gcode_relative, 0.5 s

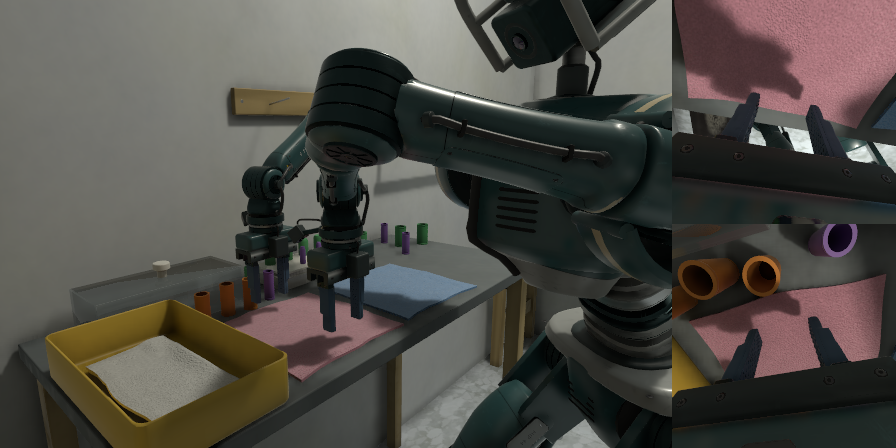R 456 -244 48, 0 -1 -100, -76 -65 1, 55. L 332 -97 50, -1 0 -100, -77 -64 1, 55. Base. Camera 415 592 345, -10 -97 -20, -99 11 -2

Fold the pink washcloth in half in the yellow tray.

T1 G91 G1 X-1.2 Y-0.2 Z-21.4
T2 G91 G1 X-1.4 Y0.0 Z-22.2
